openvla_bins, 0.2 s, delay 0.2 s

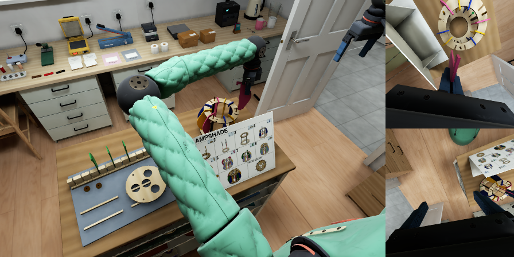R 588 -272 830, -3 65 76, -95 21 -23, 110. L 246 -167 1003, 6 68 73, 31 -71 63, 3. Base. Camera 970, 3 -65 -76

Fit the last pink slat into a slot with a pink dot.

127 128 127 128 128 128 255 130 150 152 128 128 128 0 128 128 128
